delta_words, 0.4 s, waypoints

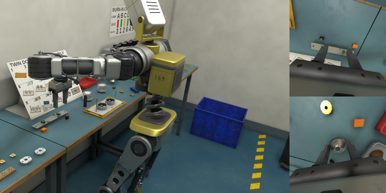R -146 678 1874, 0 100 0, -99 0 -17, 50. L -335 591 1208, -1 100 0, -43 0 -90, 54. Base. Camera 713, 5 38 92, 99 -13 0

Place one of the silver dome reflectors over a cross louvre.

R left 2 up 42 near 80 tipaway 0 close 10 L right 0 tipaway 0 B500500500
